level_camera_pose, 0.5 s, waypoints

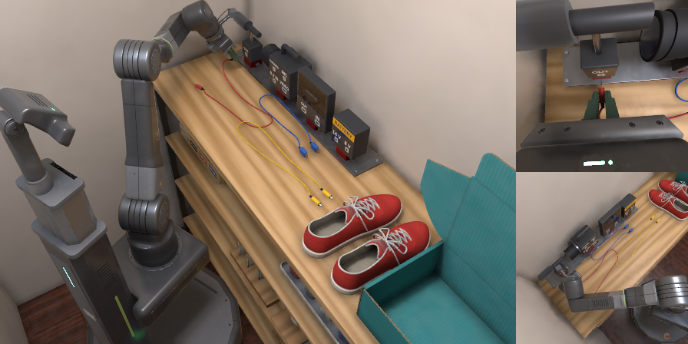R -115 1045 1515, 43 86 26, 52 0 -85, 11. Camera 1110, -2 73 68, 100 3 0
R471761629543586526552500415011

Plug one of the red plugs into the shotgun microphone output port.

R473762630543586526553500415000
